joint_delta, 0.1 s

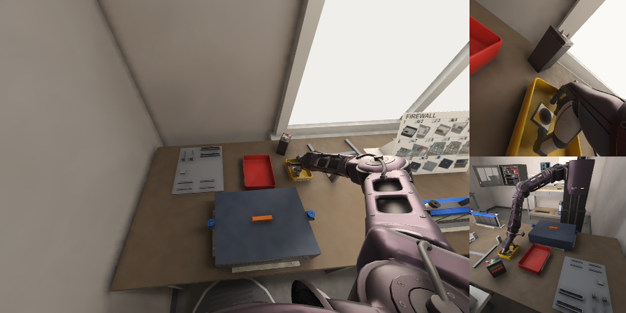R joints 67 52 -113 59 47 -24 78, 551 -426 9, 0 0 -100, 90 -44 0, 30, tips 13 10 91, 13 69 91, 5 37 60, -8 34 52, -18 33 47. Torso joints 763. Base. Head -12 48. Camera 128 -20 662, 65 -14 -74, -21 -98 0

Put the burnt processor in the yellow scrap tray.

R547537495567508461485499t501500499i500500500m500500501r500500502l500499502 B500500500
